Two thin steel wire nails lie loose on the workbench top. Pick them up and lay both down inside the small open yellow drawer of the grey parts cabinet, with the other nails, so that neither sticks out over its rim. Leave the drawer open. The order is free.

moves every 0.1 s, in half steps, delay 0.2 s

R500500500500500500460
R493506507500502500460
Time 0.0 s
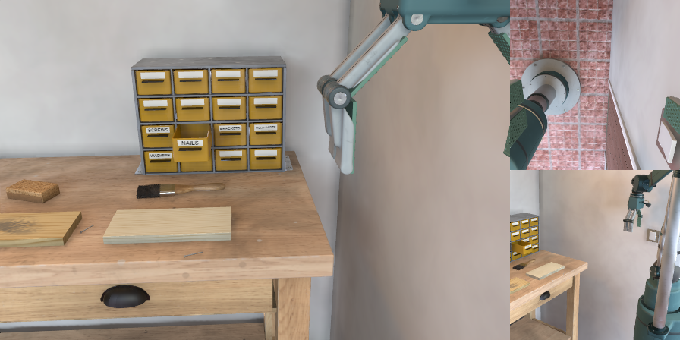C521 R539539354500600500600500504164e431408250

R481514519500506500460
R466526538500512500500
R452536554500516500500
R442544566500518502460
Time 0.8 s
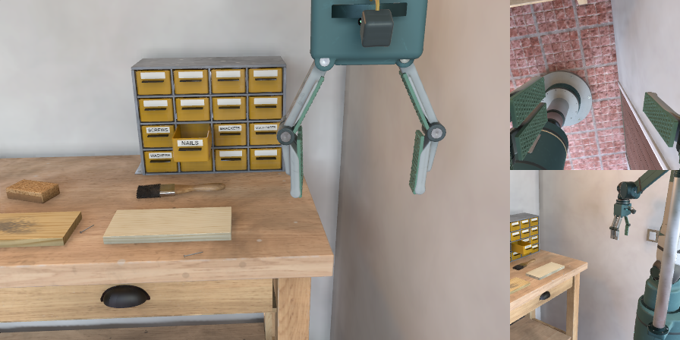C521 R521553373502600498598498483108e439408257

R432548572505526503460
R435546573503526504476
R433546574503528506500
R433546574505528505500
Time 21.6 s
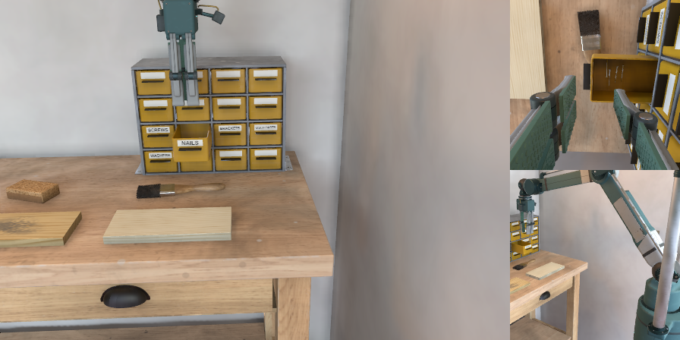C521 R456553515500600500495500600054e446444357

hold
hold
hold
hold
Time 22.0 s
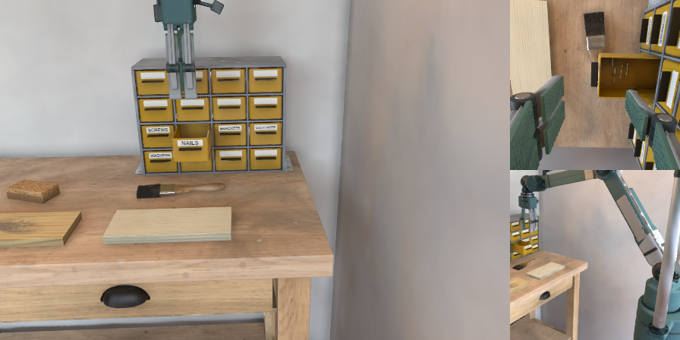C521 R456551513500600501495499600080e446443355

hold
hold
R500500500
hold
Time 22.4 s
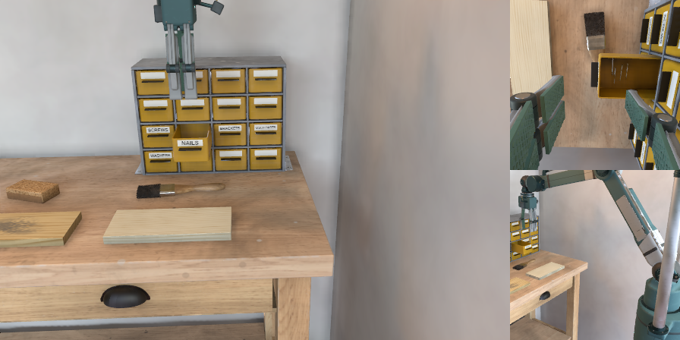C521 R456551513500600500495500600080e446443356

hold
hold
hold
hold
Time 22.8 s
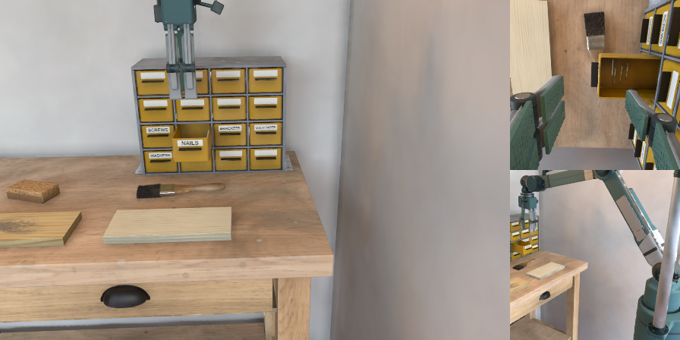C521 R456551513500600500495500600080e446443356

hold
hold
hold
hold
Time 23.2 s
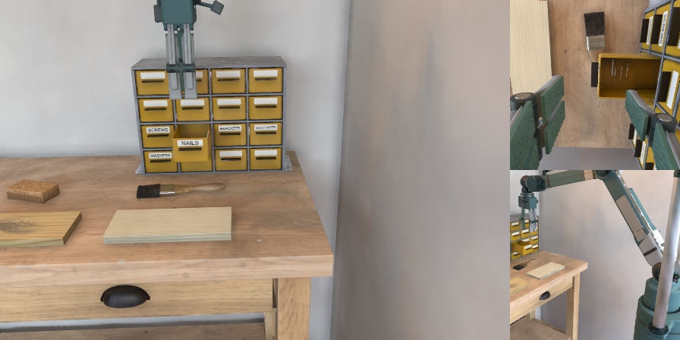C521 R456551513500600500495500600080e446443356

done
